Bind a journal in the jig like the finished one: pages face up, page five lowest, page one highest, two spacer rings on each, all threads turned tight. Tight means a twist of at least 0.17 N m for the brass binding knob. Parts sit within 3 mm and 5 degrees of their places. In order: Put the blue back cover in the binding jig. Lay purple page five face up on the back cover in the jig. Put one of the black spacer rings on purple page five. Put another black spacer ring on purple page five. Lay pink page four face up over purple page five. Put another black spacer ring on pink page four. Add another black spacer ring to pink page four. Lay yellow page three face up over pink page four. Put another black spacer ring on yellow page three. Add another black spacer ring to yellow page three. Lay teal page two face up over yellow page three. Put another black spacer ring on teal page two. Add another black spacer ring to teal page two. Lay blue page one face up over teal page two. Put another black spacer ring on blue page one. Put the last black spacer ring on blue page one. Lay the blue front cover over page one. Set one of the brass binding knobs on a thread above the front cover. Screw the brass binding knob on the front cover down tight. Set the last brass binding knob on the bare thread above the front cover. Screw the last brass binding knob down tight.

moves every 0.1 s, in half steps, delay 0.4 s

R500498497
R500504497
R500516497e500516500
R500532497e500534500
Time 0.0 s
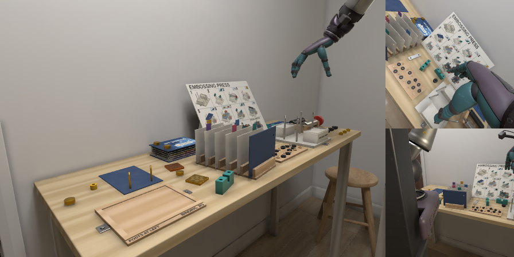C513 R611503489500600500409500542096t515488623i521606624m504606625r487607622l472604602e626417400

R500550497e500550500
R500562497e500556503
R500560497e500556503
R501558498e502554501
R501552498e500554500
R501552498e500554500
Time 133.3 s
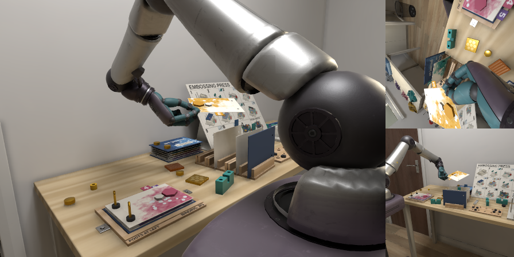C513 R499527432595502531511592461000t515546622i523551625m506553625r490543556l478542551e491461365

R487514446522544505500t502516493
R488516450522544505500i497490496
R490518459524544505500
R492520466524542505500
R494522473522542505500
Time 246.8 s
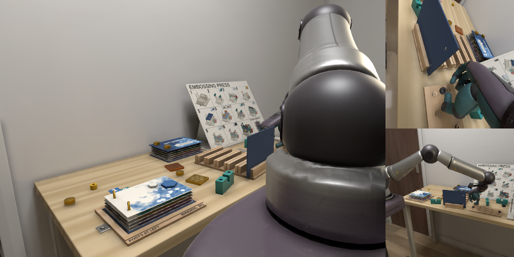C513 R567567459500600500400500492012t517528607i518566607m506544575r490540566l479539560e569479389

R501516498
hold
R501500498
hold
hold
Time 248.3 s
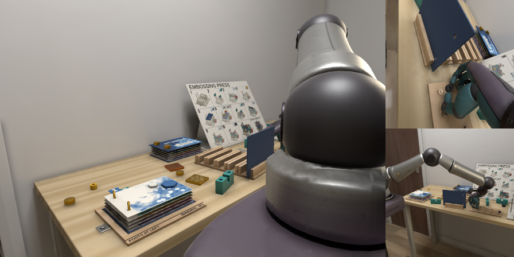C513 R567575459500600500400500492012t517528607i518566607m506544575r490540566l479539560e569484391

Ri501494500
Ri501494500
Rt500499499i500498499m500500499r500500499l500500499
Rt501500498i500499498m500500497r500500497l500500498
R501492498t501504498i500497498
R499480497t501504499m500500497r500500497l500501498
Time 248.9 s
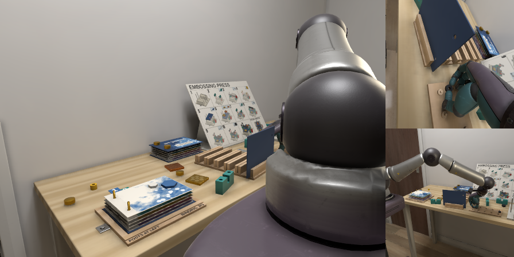C513 R567575459500600500400500492005t517532607i518561609m506543575r490540566l479539560e569484391

R492466498m500500497r500501498l500501498
R481456494498500499500t500502499m500500497r500501498
R455444488496500499500l500501499
R429432480496498499500
R406432467496496499500
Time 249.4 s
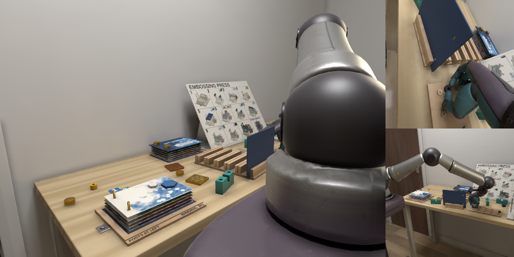C513 R567574460500600500400500492004t518532606i518559608m506544571r490540563l479539557e569483391

R391440454496494499500
R387454440496494499500
R386468429496494499500
R387480419498492499500
R389490413498492499500
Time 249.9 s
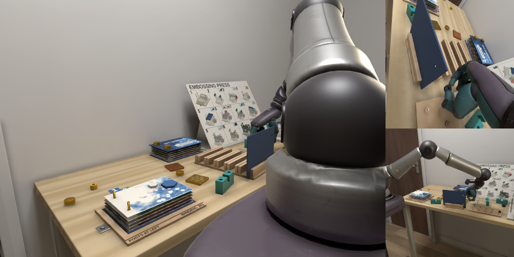C513 R556562457501600498400500491004t518533606i518559608m506543568r490541561l478540555e563472388

R392496410498492499500e451442455
R392500408498492499500
R395500407500492500500
R395498407499492502500
R395494407501492503500
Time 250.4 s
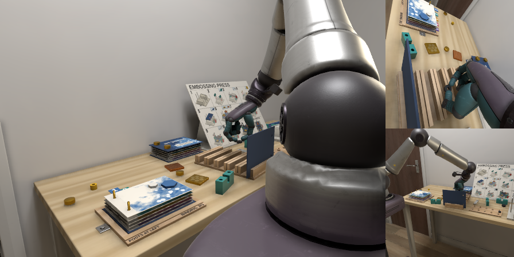C513 R532556443502600496401501486004t518533606i518559608m506543568r490541561l478540555e553457379

R395490407501492503500
R395490407501492503500
R395490407501492503500
R395492407501492503500
R397494407501492503500
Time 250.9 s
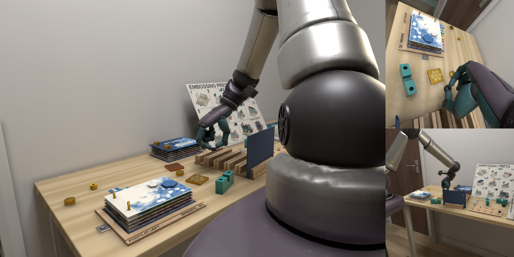C513 R510556424502600496402501480004t518533606i518559608m506543568r490541561l478540555e544447369

R397494405501492503500
R397494405502490501500
R397496405502490501500
R397496405504490501500
R399498408503492503500
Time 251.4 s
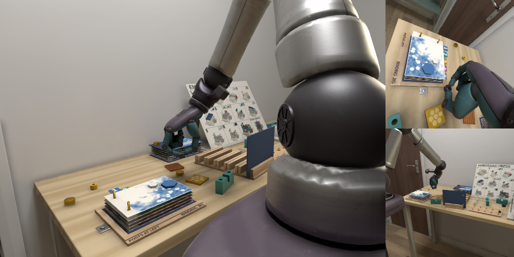C513 R487554405501600497403500475004t518533606i518559608m506543568r490541561l478540555e538440360

R404500412503492503500
R422508428501492503500
R443514447
R470514470e477506506
Re487502502
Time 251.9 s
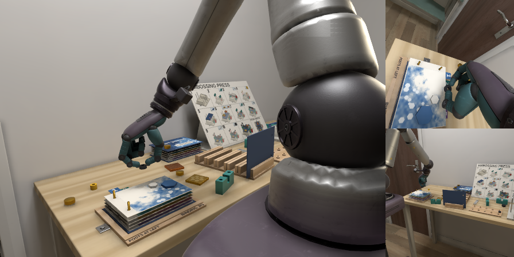C513 R465554385501600499405500468004t518533606i518559608m506543568r490541561l478540555e531438354

hold
hold
hold
hold
hold
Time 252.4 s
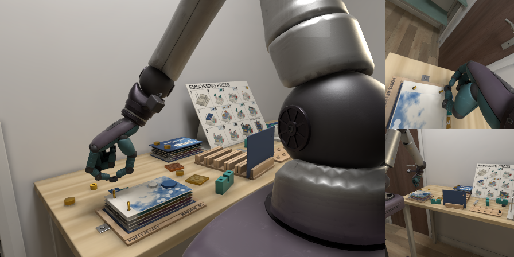C513 R453556375500600500406500465004t518533606i518559608m506543568r490541561l478540555e525438355

R502500501
R504500501
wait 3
R500516500
R497530501
R497538501
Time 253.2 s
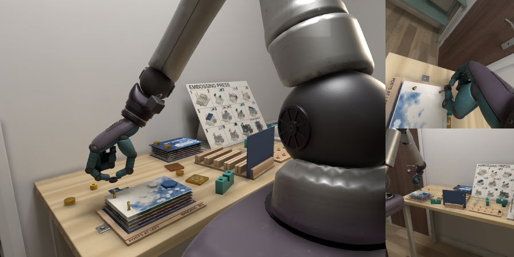C513 R454556375500600500406500465004t518533606i518559608m506543568r490541561l478540555e526438355

R500534500
R503532499
R503530499
R503522499
hold
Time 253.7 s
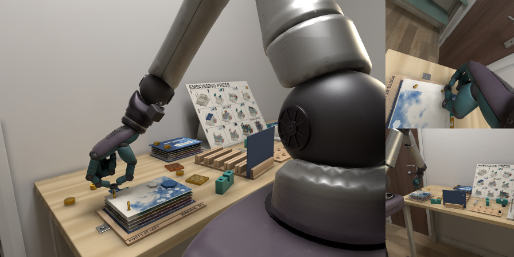C513 R453561375500600500406500465004t518533606i518559608m506543568r490541561l478540555e524440358

hold
hold
hold
Rt500501500i500499500
Rt500499500i500501500
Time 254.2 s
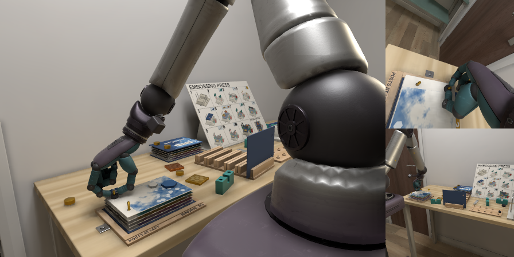C513 R453566375500600500406500465004t518533606i518559608m506543568r490541561l478540555e524443363

Rt500496501i500503500
Rt500494501i499506500
Rt500496500i499506500m500500503r500500502l500500501
Rm500500504r500499503l500499503
Ri500501499m500500504r500499503
R502494501i500500499m500500503r500500502l501499502
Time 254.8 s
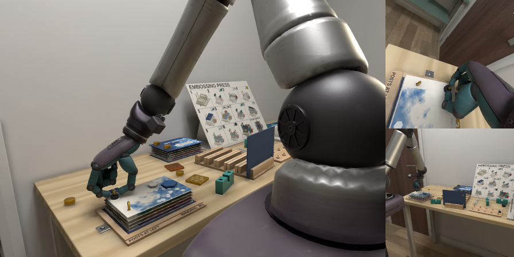C513 R453566375500600500406500465007t518530607i518561608m506543568r490541561l478540555e524443363

R502476501r500500502
R507454504500502500500l501500501
R533446523499514496500l500500501
R562446544499526489500
R587454565498536487500
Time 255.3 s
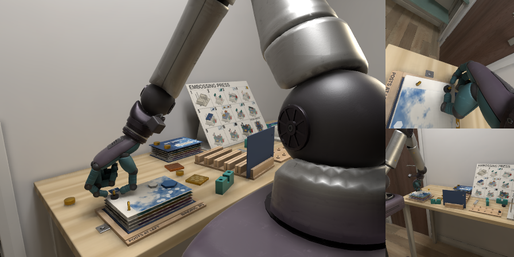C513 R453566375500600500406500465012t518527607i517566608m506543573r490540565l479539559e524443363

R600458575498542485500
R605462579501546484500
R607464581502546482500
R607466581503546482500
R607468581503544482500
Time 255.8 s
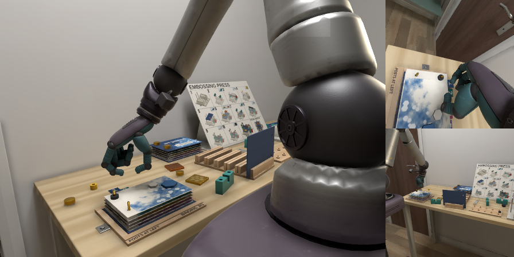C513 R464556383505600499402505479012t518527607i517566608m506543574r490540566l479539560e528437353

R607470581503544482500
R606474583504544480500
R605478587506544481500
R604482589506544481500
R604488591506544481500
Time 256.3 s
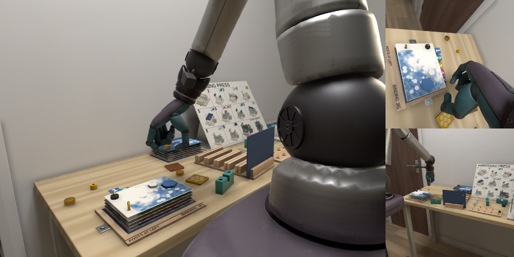C513 R486548400516599497402517512012t518527607i517566608m506543574r490540566l479539560e532433344

R603496595506544481500
R600506598506544481500
R597514599505544483500
R594522600505542485500
R595526599504542489500
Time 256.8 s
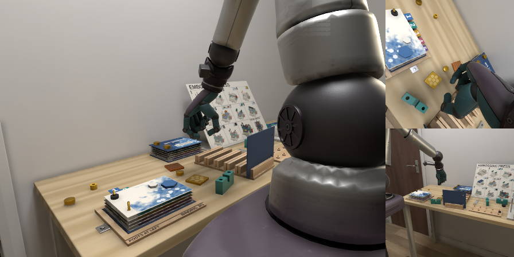C513 R508545419528596492414528543012t518527607i517566608m506543574r490540566l479539560e532433344

R598528597507542492500
R601526592509542497500e499544571
R606524589513540500500
R610524584514540502500
R613524581515538505500
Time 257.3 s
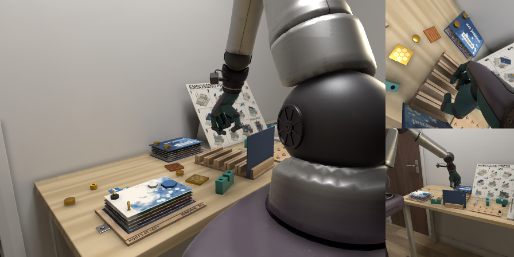C513 R529548440534593485435535568012t518527607i517566608m506543574r490540566l479539560e530439357

R614522577516538509500
R617520576517536512500
R619520575519536514500
R620522573519536514500
R620522571519536514500
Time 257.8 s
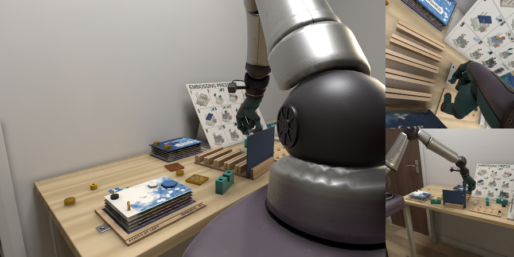C513 R551554458529594483458528586012t518527607i517566608m506543574r490540566l479539560e533448371

R621522569518536516500
R622522567520536517500
R618522564519534519500
R611524560517532518500
R586528546514524515500
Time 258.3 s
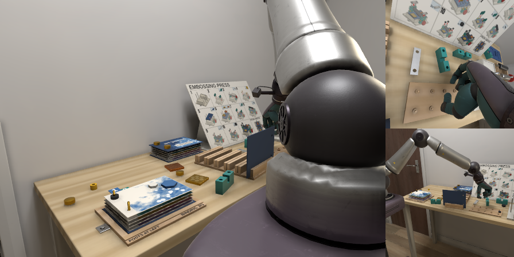C513 R576559475515598489481514597012t518527607i517566608m506543574r490540566l479539560e546459382

R559532531510518509500
R529522515
R511512505
R502502501
hold
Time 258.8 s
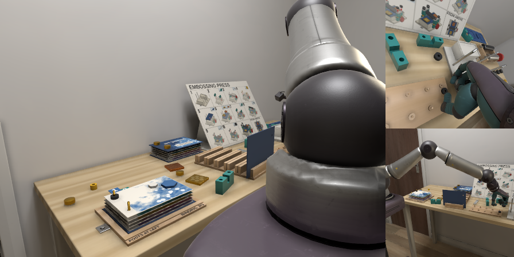C513 R598565488501600498502502600012t518527607i517566608m506543574r490540566l479539560e562474389

hold
hold
hold
hold
R497496495
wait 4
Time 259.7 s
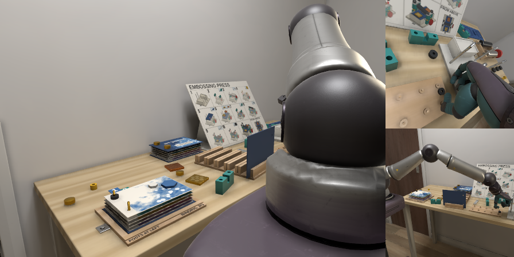C513 R600567489500600500505500600012t518527607i517566608m506543574r490540566l479539560e564479391

R499510497
R497522497
R496532499
R496532499
R499528497
R499524497
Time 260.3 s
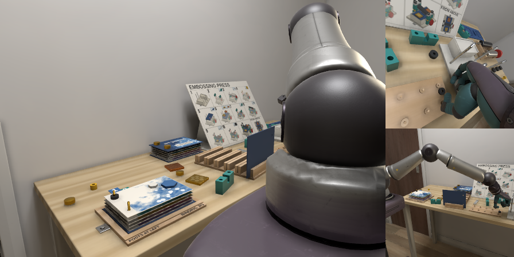C513 R600567489500600500505500600012t518527607i517566608m506543574r490540566l479539560e564478391

hold
hold
hold
hold
Rt500505500i501495500
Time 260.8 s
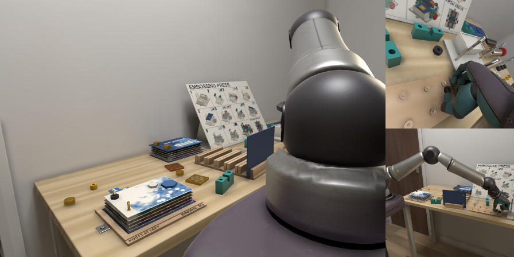C513 R599574489500600500505500600012t518527607i517566608m506543574r490540566l479539560e565481392

hold
Ri501495500
Rt500502500i500495500
Ri500495500
Rt500498499i500499499
Rt500500498m500500498r500500498l500500498
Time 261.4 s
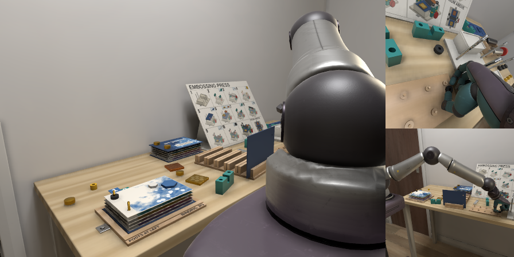C513 R599575489500600500505500600006t518531607i518562608m506543574r490540566l479539560e565482392

Ri500500499m500500497r500500497
R501494496t500503500i500497500m500500497r500500497l501500497
R501484496m500500497r500500497
R494476494500498500500r500501498l500501498
R483470488501494498500t500502498m500500498
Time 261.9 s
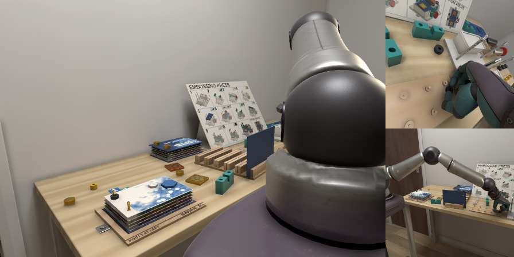C513 R599575489500600500505500600005t518531606i518559607m506543572r490540564l478539558e565482392

R459468477497488497500e477458487
R433466460493478496500r500500499e464444481
R410464447489470495500
R396464438487466494500
R389464434487464494500
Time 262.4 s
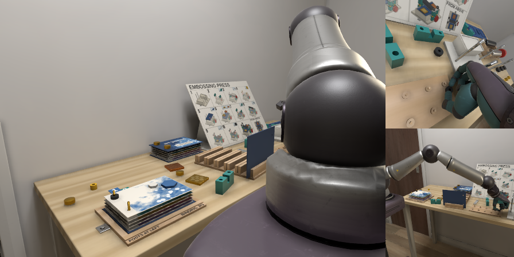C513 R598571488500600500503500600004t518532607i518559609m507543569r490541561l478540555e565479391

R387466432485464493500
R386466429485462495500
R386468429485462495500
R386468427484462497500
R387470425486462498500
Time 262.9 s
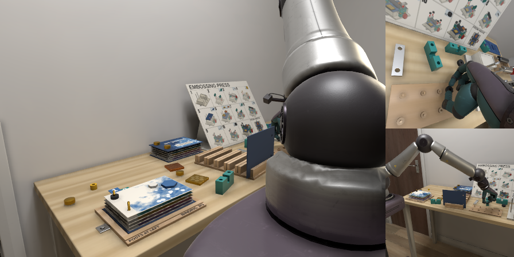C513 R578564477506600493482508598004t518532606i518559609m507543568r490541561l478540555e556466385

R391472420486462498500
R397474414490462499500
R401478408492462500500
R404480403494460500500
R407484400496460501500
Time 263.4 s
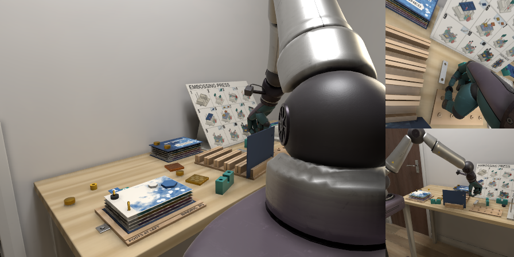C513 R555558462512598485456519588004t518532606i518559609m507543568r490541561l478540555e547454377

R408486398495458503500
R408486398494458505500t500501499i501496497
R408488398496458505500
R409490396496458507500
R411492395498458508500
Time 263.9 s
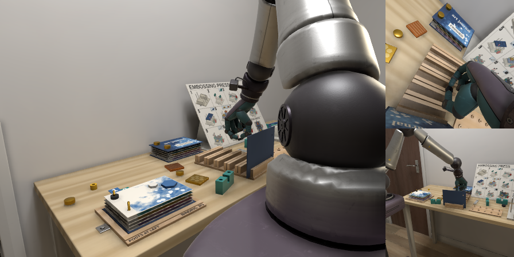C513 R534554443517597484433523571004t518532606i518559609m507543568r490541561l478540555e542444365

R411494395497458510500
R413496396497458510500e489480461
R413496396496458511500
R414498394498458512500
R414500394500456513500
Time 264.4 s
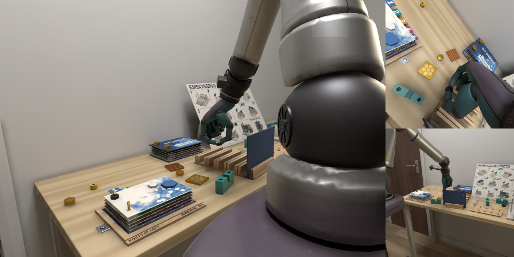C513 R515552421518598488414522546005t518532607i518559608m507543568r490541561l478540555e540437354

R416500394500456513500
R416502394500456513500
R416502392502458513500
R416504392502458513500
R418504393502458513500
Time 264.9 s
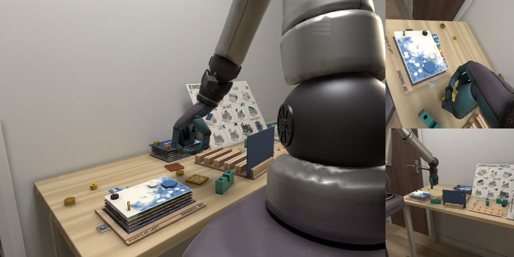C513 R496552400514599492403515517005t518532607i518559608m507543568r490541561l478540555e539434346

R417506395502458513500
R421508398504458514500
R432512410505464512500
R450518432503472509500
R469518457502482507500
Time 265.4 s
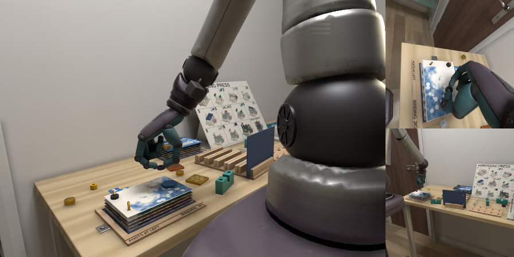C513 R477553377507600497401506486005t518532607i518559608m507543568r490541561l478540555e537432343

R486512479
hold
hold
hold
hold
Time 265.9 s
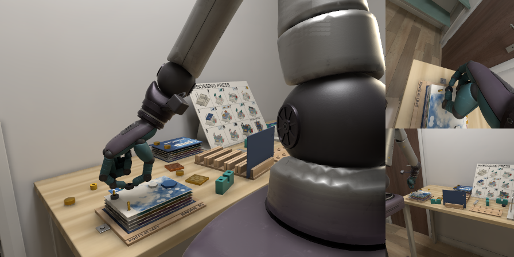C513 R465556362500600500406500465005t518532607i518559608m507543568r490541561l478540555e534434346

hold
R502500501
R504500501
hold
R504500501
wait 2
R501516498
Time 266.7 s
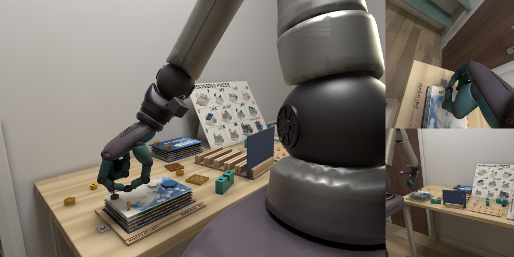C513 R465556362500600500407500464005t518532607i518559608m507543568r490541561l478540555e534434348

R499532496
R499540496
R501538496
R501534498
R503532499500500500500
R502522501
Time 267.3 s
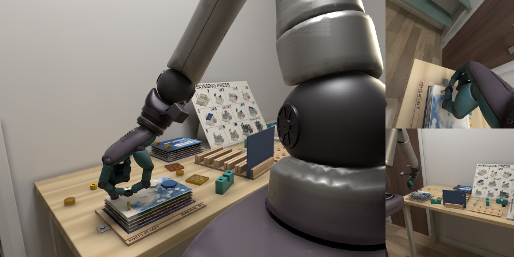C513 R465560362500600500407500464005t518532607i518559608m507543568r490541561l478540555e534435350

hold
hold
hold
Ri500498499
Rt500501500i500499500
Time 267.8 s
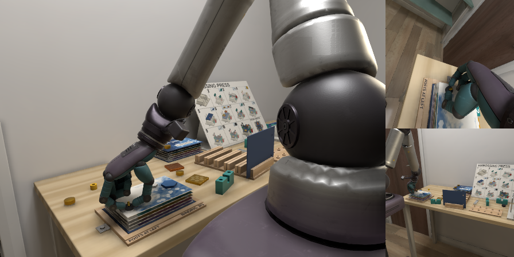C513 R465566362500600500407500464005t518532607i518559608m507543568r490541561l478540555e534440360

Rt500499500i500501500
Rt500496500i500503500
Rt500494500i500505500
Rt500497500i499506500m500500503r500500502l500500502
Rm500500504r500499504
Rm500500504r500499504
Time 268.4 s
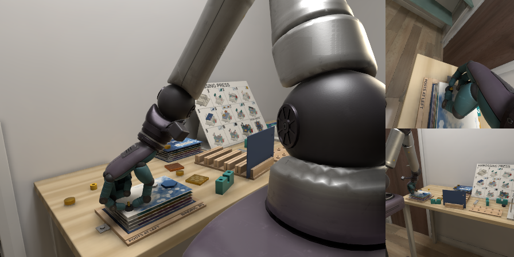C513 R465566362500600500407500464005t518532607i518559608m507543568r490541561l478540555e534440360

R501496498m500500503l500500502
R501474498r500500502
R501450498l501499502
R503434499
R503434499
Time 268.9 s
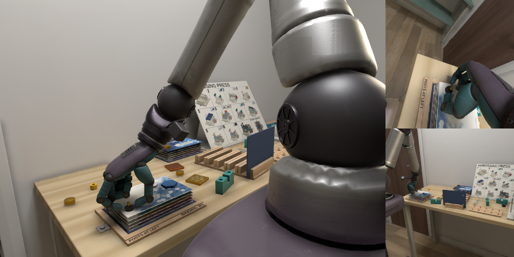C513 R465566362500600500407500464012t518527607i517566608m507543572r490540564l478540557e534440360

R503454499
hold
R503492499
hold
hold
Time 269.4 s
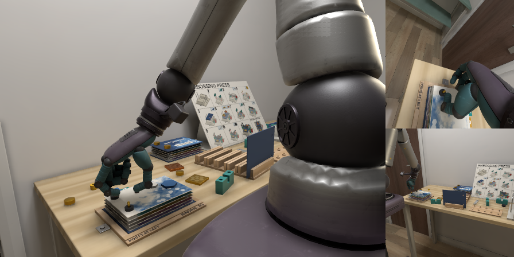C513 R465557362500600500407500464013t518527607i517566608m507543574r490540566l479539560e534435349

hold
Rt500500501i500501502m500500501
Rt500494509i500509511m499501512
Rt500480517i500524517m498513534
Rt499469515i504533513m499544547
Rt500469506i506524504m501557535
Rt498481499i506510499m502545514
